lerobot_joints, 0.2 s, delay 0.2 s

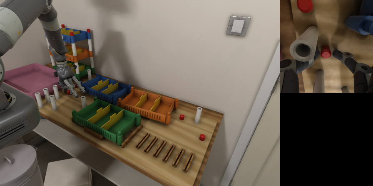R joints -27 62 15 81 -38 50 130, 563 360 838, 0 -7 -100, 0 -100 7, 30, tips 0 -28 176, 30 122 159, 0 25 178, -30 120 161. Torso joints 856. Camera -60 -571 1422, 74 45 -50, 53 -85 3
{"j1.pos": -26.7, "j2.pos": 61.5, "j3.pos": 15.3, "j4.pos": 81.4, "j5.pos": -37.6, "j6.pos": 50.0, "j7.pos": 130.2, "grip.pos": 19, "thumb_x.pos": 0.0, "thumb_y.pos": -28.0, "thumb_z.pos": 175.6, "index_x.pos": 30.3, "index_y.pos": 122.4, "index_z.pos": 159.1, "middle_x.pos": 0.0, "middle_y.pos": 25.0, "middle_z.pos": 177.6, "ring_x.pos": -30.3, "ring_y.pos": 120.0, "ring_z.pos": 161.1, "t1.pos": 855.8}

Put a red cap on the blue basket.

{"j1.pos": -26.7, "j2.pos": 61.5, "j3.pos": 15.2, "j4.pos": 81.5, "j5.pos": -37.6, "j6.pos": 49.9, "j7.pos": 130.3, "grip.pos": 15, "thumb_x.pos": 0.0, "thumb_y.pos": -24.0, "thumb_z.pos": 175.6, "index_x.pos": 30.3, "index_y.pos": 124.7, "index_z.pos": 156.5, "middle_x.pos": 0.0, "middle_y.pos": 22.6, "middle_z.pos": 177.7, "ring_x.pos": -30.3, "ring_y.pos": 124.9, "ring_z.pos": 156.4, "t1.pos": 855.7}
